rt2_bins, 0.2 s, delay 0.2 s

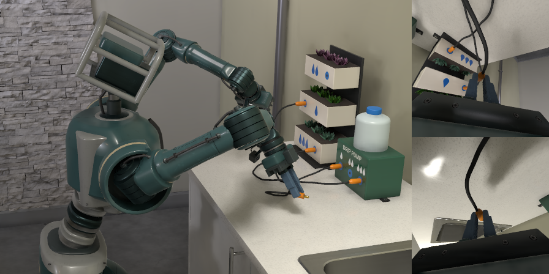R 484 -199 82, 38 -41 -83, 73 68 0, 13. L 541 207 171, 56 45 -70, -63 78 0, 13. Base. Camera -196 -1672 791, 26 91 -33, 96 -27 2

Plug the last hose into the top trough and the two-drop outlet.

0 165 152 129 129 129 168 255 154 132 157 127 128 97 255 128 128 128
